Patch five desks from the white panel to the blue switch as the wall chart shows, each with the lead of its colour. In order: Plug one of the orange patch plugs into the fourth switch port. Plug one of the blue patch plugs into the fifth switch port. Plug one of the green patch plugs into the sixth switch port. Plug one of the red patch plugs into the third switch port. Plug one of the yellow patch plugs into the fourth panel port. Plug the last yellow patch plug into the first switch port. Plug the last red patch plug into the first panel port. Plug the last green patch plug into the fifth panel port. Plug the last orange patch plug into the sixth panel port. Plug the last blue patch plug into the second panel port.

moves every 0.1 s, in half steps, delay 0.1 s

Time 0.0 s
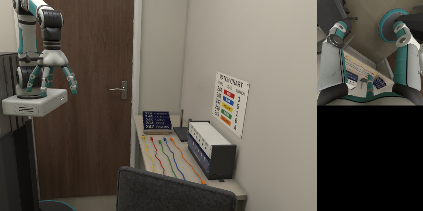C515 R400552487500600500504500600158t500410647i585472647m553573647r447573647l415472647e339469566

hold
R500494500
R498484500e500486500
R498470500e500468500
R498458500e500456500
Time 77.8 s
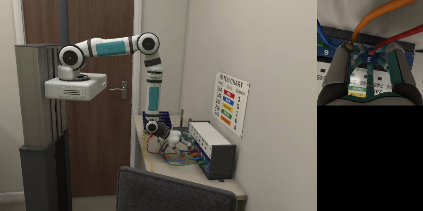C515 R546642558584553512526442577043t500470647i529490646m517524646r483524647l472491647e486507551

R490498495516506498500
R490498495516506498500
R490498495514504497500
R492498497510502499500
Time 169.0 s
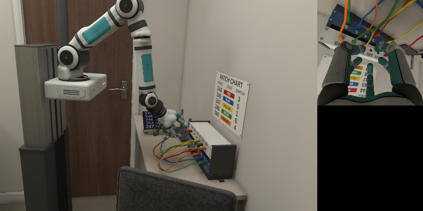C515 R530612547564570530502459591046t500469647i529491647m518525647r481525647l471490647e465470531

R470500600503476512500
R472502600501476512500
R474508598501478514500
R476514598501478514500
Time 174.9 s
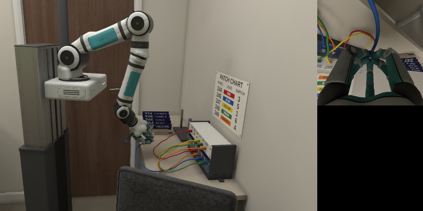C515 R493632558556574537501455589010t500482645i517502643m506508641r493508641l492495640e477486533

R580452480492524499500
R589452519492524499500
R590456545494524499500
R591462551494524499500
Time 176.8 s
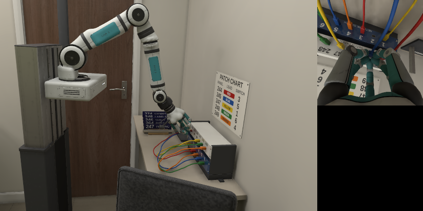C515 R543620569564577506534465587010t500482645i517502643m506508641r493508641l492495640e471476559

R508508503492504497500
R506506503494504497500
R506502501
R506498501
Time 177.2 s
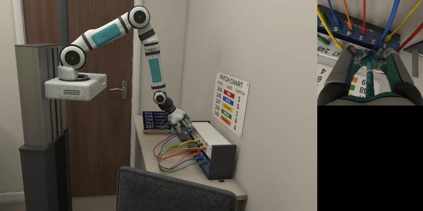C515 R545622570566576501536468588010t500482645i517502643m506508641r493508641l492495640e472478562

R504498498
R504498498
R504498498
R502498500
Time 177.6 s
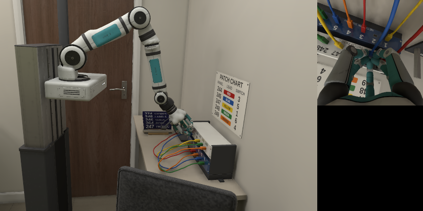C515 R546622570566575501536468588010t500482645i517502643m506508641r493508641l492495640e472479562

hold
hold
R500498498
hold
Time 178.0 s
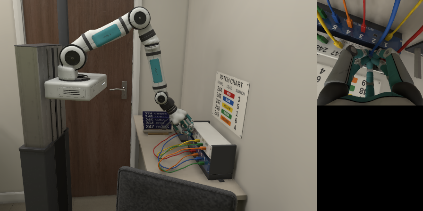C515 R547622570566575501536468588010t500482645i517502643m506508641r493508641l492495640e472479562

hold
R502498498
R504498498
R504498498
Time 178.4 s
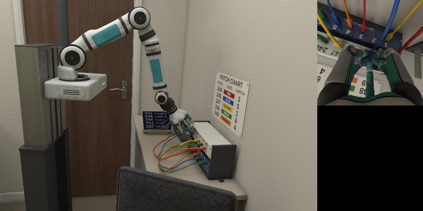C515 R547622570566575501536468588010t500482645i517502643m506508641r493508641l493495640e472479562

hold
hold
R504498500500498496500t500514491i479499488m493489492r509489491l510506492
R506498499499496494500t500523484i469503477m487481482r515481481l520509482
R506500497499494492500i469503476m486481481r515480480l520509482
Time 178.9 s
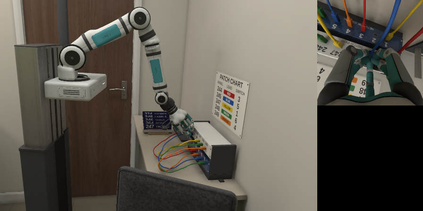C515 R547622570566575501535468588008t500483645i516502643m505508641r494507641l495496639e473479562

R506500497499492490500t500524484i468502476m486479480r515480480l516509486
Ri470500478r514486484l504507498
Ri472499480m488476479r509492490l494502509
Rr509492491
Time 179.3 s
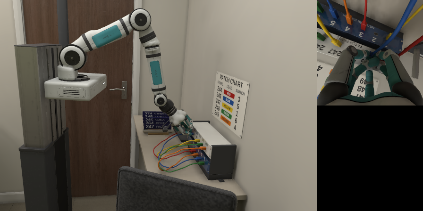C515 R548623571569572504529467590003t500484644i513505641m503510641r499497634l515502622e474481562

hold
R508496497500500496500
R510496497501498492500i471498479m489475478r509492490
R513496495503498490500
R514498497503498490500
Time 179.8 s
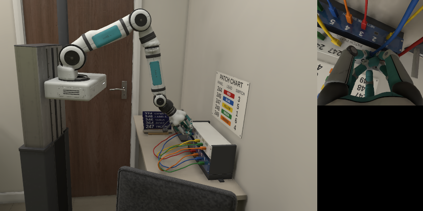C515 R548623571571570505527466590003t500484644i513505642m503510641r499497634l515501623e474481562

R518498498
R522496498
R524494498500500496500i470500477m488478479l493502507
R520496498
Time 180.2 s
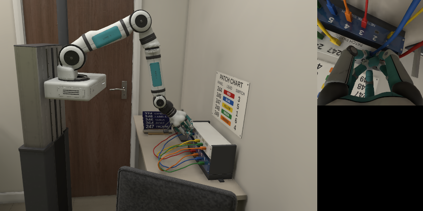C515 R549623571573569506526465590003t500484644i513505642m503509641r499497634l515501623e475482561

R520496498
hold
R520496500
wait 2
R516496498t500512493i484501490m494488491r505496495l497501504
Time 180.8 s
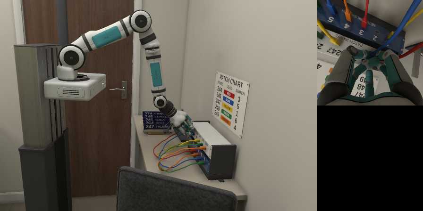C515 R549623571572569506525465590003t500484644i513505642m502510641r499497634l515501622e475483561

R514496497t500499500i499500500m500499500r500499500l499500500
R512496497i500499500m501500500r499500500
R508496499i500499500m501500500r499501500
R500498498t500500499i500499500m501501500l498500502
R498498498t500499500i501498500m502502501r498503501l496499504
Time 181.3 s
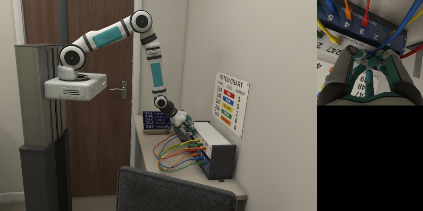C515 R551622571573568506525465590005t500482644i515505643m503510641r498497635l515501621e475483561

R496496498t500494501i506494501m506506502r495508504l488497509
R494494497t500487501i513491502m513513504r488520508l472493518
R492490497t500486502i517489503m513512505r484528511l467492520
R490486497t500492502i516488503r482530510l468492518
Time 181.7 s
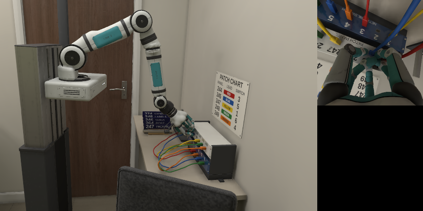C515 R550622570574568506525465590016t500476645i520502643m508515643r494503637l507499628e475482561

R488480497t500498501i509487502r483529508l478495510
R482474494t500501500i500495501r483526507l487497505
R471464493i496499500m501501500r484522505l493499502
R453460487t500498500i498502500m503503500r492509502l493499501
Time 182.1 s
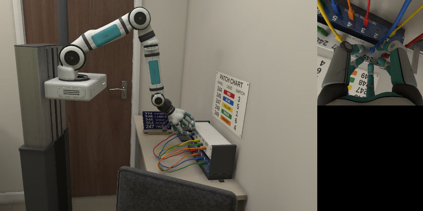C515 R547618570574567506525464590049t500468647i534488646m517524646r481530646l475491645e473478561

R434454477t500494500i503500500m505506500r501496499l492498501
R425454468t500491500i507498500m506508500l490497500
R423462462t500489500i510497500m507509500r501497498l489496500
R430470459t500489500i511496500m507509500r498502499l489496500
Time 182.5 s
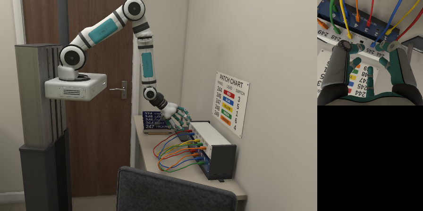C515 R534610566574567506525465590062t500464646i534489646m521529646r474536647l467489647e465468558

R439478462t500493500
R449484469
R462490476
R476492484
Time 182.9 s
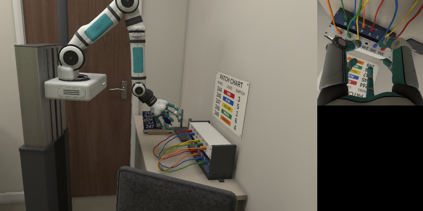C515 R521605558574567506525465590077t500453647i544486647m527537647r473538646l457486646e460462553

R485496490
R492496495
hold
hold
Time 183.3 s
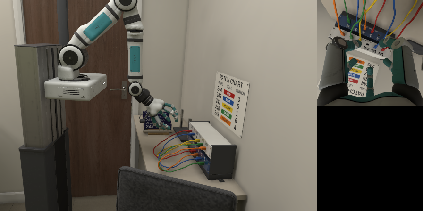C515 R518604556574567506525465590078t500453647i545485647m528538647r473538646l456485646e459461551

hold
hold
hold
hold
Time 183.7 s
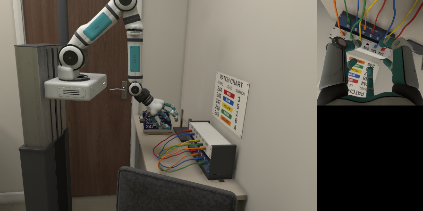C515 R518604556574567506525465590078t500453647i545485647m528538647r473538646l456485646e459461551

hold
hold
hold
hold
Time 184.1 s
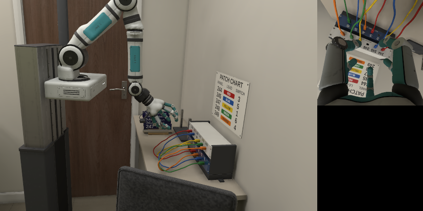C515 R518604556574567506525465590078t500453647i545485647m528538647r473538646l456485646e459461551

done
